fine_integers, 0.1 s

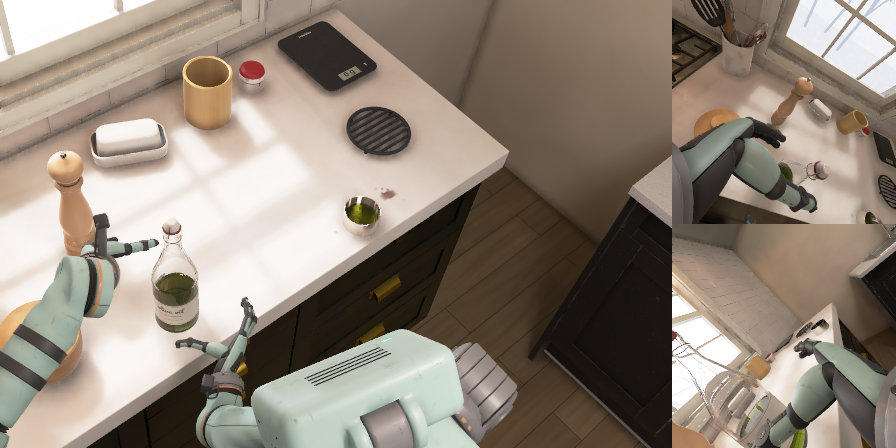R 459 -146 119, 100 0 3, 0 -100 -3, 81, tips 12 -31 89, 18 110 90, 3 110 91. L 536 -55 331, 11 -90 -42, -75 -36 56, 75, tips 12 5 104, 18 -83 105, 4 -83 105. Camera -145 293 1376, 39 -48 -79, -66 -74 12
45896,-14586,11939,-21716,275,-22448,8060,1246,-3124,8872,1801,10997,8955,305,11025,9101,53552,-5518,33087,19146,-7847,6469,7489,1224,460,10439,1758,-8272,10524,364,-8306,10516

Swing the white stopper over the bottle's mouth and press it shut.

done
